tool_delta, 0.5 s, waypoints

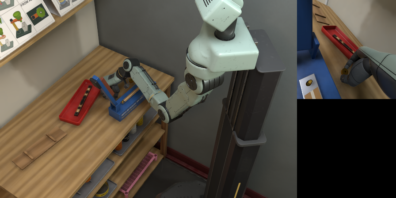R -210 1510 1448, 0 100 0, -99 0 12, 12, tips 20 34 149, 21 77 150, 8 52 89, -13 48 80. Base. Camera 1531, 0 73 69, 100 0 0

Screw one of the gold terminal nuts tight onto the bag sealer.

R500500500500500500488t501510498i501490497m500500494r500500495
